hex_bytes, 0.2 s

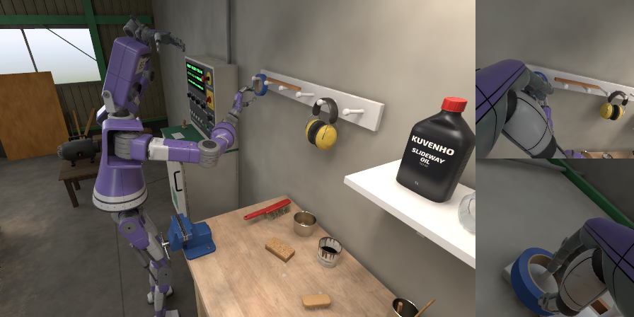R 76 342 1368, 86 -17 48, -31 -93 22, 29, tips 15 25 125, 21 68 126, 4 69 125, -12 69 121. L -307 110 1297, 50 55 -67, -85 15 -50, 96, tips 15 12 123, 21 -106 124, 4 -106 125, -13 -107 122. Camera 861, 0 47 88, 100 0 0

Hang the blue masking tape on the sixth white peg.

80585B6348008008007C78007B0800800859800800852800800851800800800800800800800000800800800800800800800800800800800800
